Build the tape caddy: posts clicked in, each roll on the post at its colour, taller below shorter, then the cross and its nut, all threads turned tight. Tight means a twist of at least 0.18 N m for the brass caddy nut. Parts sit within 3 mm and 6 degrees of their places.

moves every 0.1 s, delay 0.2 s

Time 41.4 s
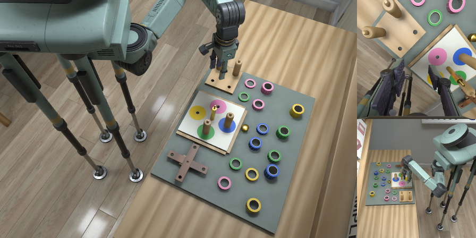C561 R537696420500600499531499405046e502663496

R513504552e460497518
R511507542e469499513
R507511529
R503511514
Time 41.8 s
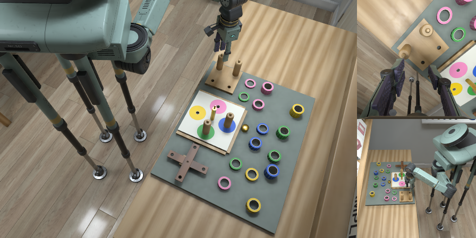C561 R542699439500600499531499405046e486664504

R501506504
hold
hold
hold
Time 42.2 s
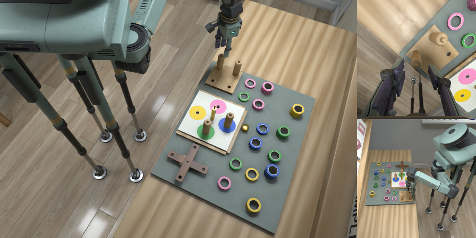C561 R543701442500600500531500405046e484666506

R501510500
R502521501
R502531501
R501534500
